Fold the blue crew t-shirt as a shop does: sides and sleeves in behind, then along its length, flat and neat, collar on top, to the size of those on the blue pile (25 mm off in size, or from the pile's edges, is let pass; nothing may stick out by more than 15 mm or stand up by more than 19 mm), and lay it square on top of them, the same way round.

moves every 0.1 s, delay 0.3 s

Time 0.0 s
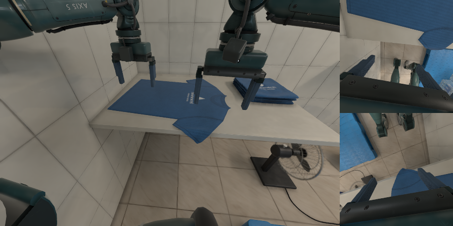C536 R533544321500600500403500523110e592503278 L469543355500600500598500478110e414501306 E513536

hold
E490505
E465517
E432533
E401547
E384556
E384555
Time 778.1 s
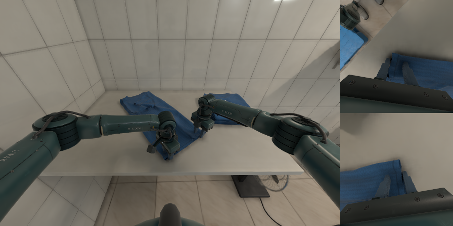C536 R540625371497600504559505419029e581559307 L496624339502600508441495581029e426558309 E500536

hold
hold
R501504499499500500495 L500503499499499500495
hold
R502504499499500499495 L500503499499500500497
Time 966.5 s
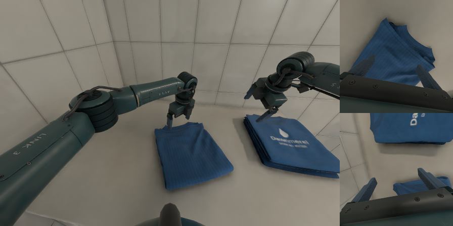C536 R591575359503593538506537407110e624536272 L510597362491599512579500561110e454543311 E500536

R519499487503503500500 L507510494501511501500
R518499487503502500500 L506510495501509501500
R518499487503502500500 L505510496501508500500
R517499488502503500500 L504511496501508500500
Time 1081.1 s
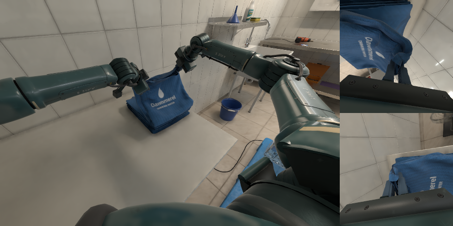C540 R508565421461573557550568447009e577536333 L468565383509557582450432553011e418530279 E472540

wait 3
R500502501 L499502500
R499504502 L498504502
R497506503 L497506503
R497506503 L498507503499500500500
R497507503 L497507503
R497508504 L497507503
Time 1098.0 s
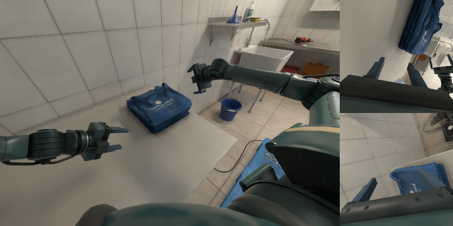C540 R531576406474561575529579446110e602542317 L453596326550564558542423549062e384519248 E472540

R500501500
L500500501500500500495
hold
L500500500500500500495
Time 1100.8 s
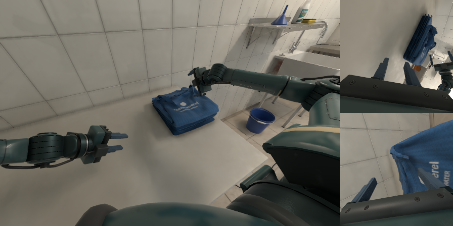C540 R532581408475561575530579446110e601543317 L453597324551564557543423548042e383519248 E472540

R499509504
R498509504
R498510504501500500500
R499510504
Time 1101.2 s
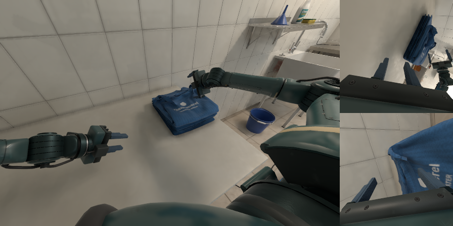C540 R531585410475560576529579447110e600544318 L453597324551564557543423548042e383519248 E472540

R499510505501500501500
R498511505501500501500
R498510505502500501500
R498507505
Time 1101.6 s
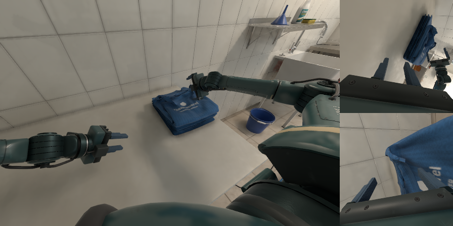C540 R530589412474559577528580448110e599546319 L453597324551564557543423548042e383519248 E472540

R497505506501500501500
R496503508501500501500
R495501509
R494500510501500500500
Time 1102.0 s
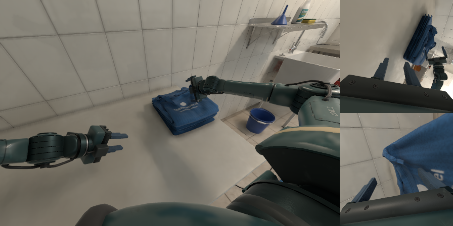C540 R529593414474557578527582449110e597548321 L453597324551564557543423548042e383519248 E472540

R494499510
R495500510501500501500
R495498510e492499506
R495498510501500500500e492498506
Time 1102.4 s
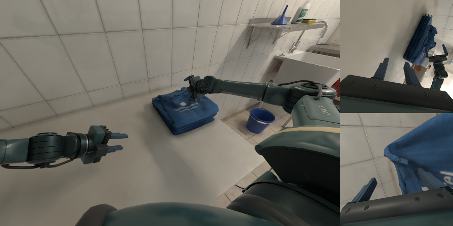C540 R527593418473556578527582450110e594549323 L453597324551564557543423548042e383519248 E472540

R495497510e492499506
R495498509501500500500e493499505
R495496509501500501500e493501504
R495497508e493501504
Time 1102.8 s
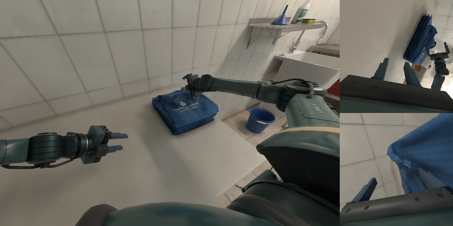C540 R525592423473555579527583451110e590548326 L453597324551564557543423548042e384519248 E472540

R495499508
R496499508501500500500
R496497508
R496498508
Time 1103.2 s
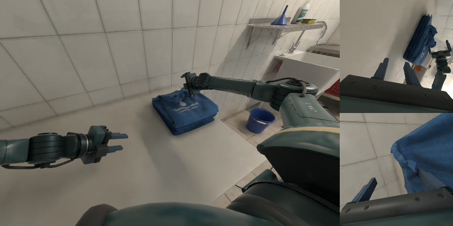C540 R523592426472554580526584452110e587549328 L453597324551564557543423548042e383520248 E472540

R495498508
R496499507
R497498507
R497498506501500500500
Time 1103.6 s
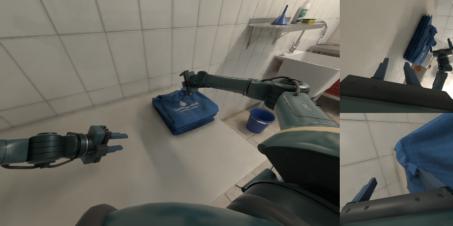C540 R521591430472553580526584453110e583549330 L453597324551564557543423548042e383519248 E472540

R497499506
R497500505
R498499503
hold
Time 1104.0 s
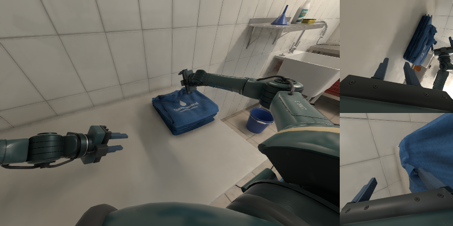C540 R519590433472553580526585453110e581549331 L453597324551564557543423548042e383519248 E472540

hold
hold
R498500502
R497500504
R496500505
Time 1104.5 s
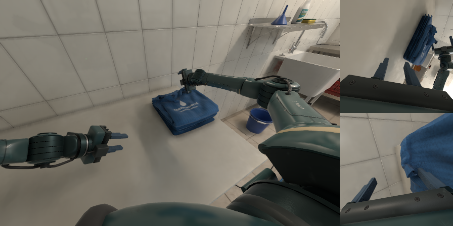C540 R519590434472553580526585453110e580549332 L453597324551564557543423548042e383519248 E472540

R495501505500501501500
R495501506
R496501506501500500500
R495500507
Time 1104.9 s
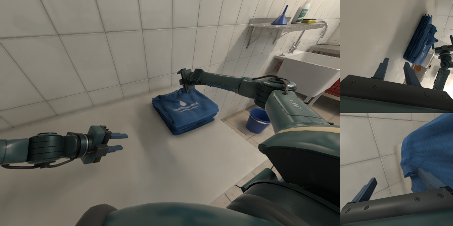C540 R517590436472552581525585453110e577549333 L453597324551564557543423548042e383519248 E472540

R495500507501501500500
R495500507
R495501507
R495501508501501500500
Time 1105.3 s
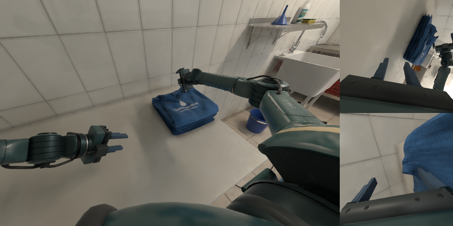C540 R515590439473551581525585454110e573550334 L453597324551564557543423548042e383519248 E472540

R494501508e488498504
R495501508
R495500508501501500500
R495502508
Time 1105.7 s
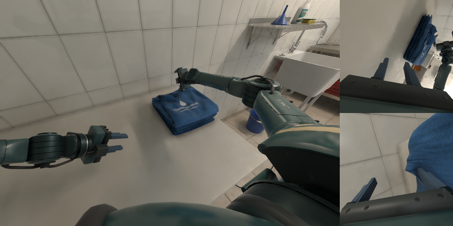C540 R513591442474551582524586455110e569550336 L453597324551564557543423548042e383519248 E472540

R495502508502501500500
R495502508
R496502507501501500500
R495501507502501500500
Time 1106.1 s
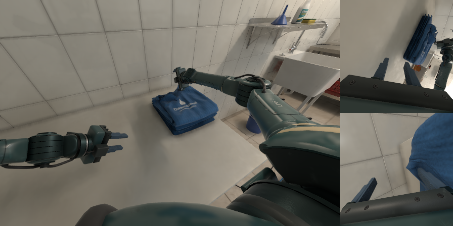C540 R511591445475549583524587456110e563551337 L453597324551564557543423548042e384519248 E472540

R496501508502501500500
R496501507501501500500
R496500507502502500500
R497500506
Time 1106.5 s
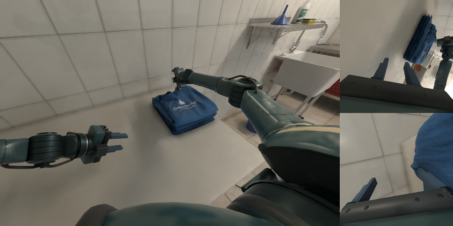C540 R509591449476547585523588458110e558552338 L453597324551564557543423548042e384519248 E472540

R497501506502501500500
R498500505
R497500504501501500500
hold
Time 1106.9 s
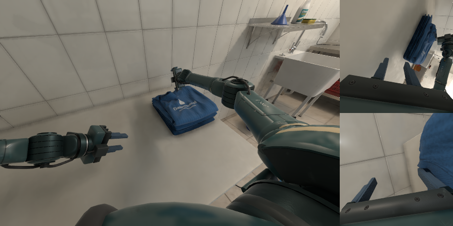C540 R507592452478545586522589459110e552553338 L453597324551564557543423548042e384519248 E472540

hold
hold
R501497500
R501493499
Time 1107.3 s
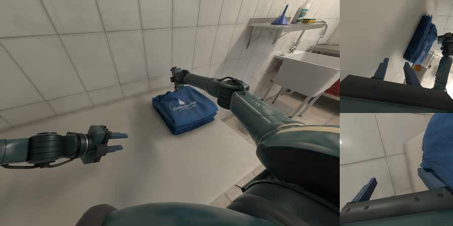C540 R506591453478544587522589460110e550553338 L453597324551564557543423548042e384519248 E472540

R501490498
R501489498499499500500
R502489497498499500500
R502489496498499500500
R501490494498498500500
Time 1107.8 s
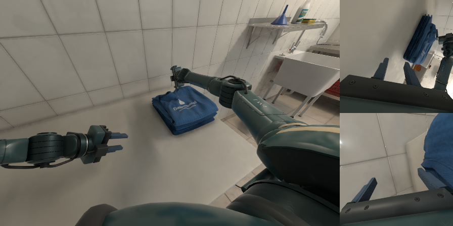C540 R507589452478545587522589460110e553552338 L453597324551564557543423547042e383519248 E472540

R502489492498498500500
R503488489498498501500
R503488487497497501500
R503490485497496500500
